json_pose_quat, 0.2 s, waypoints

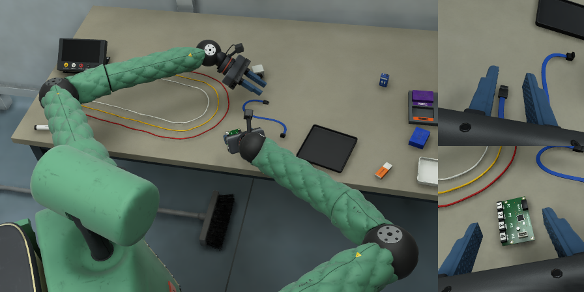R 514 507 67, 6 80 -59, 100 -8 0, 72. L 659 671 69, 62 -61 -50, -70 -71 0, 30. Camera 148 -603 1378, 17 63 -76, 93 -36 -9
{"right": {"position": [0.514, 0.507, 0.067], "rotation": [0.308, -0.655, -0.606, -0.331], "gripper": 0.072}, "left": {"position": [0.659, 0.671, 0.069], "rotation": [0.189, 0.800, -0.329, 0.465], "gripper": 0.030}}

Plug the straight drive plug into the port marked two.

{"right": {"position": [0.516, 0.512, 0.057], "rotation": [0.313, -0.656, -0.602, -0.330]}, "left": {"position": [0.663, 0.669, 0.059], "rotation": [0.188, 0.801, -0.332, 0.462]}}
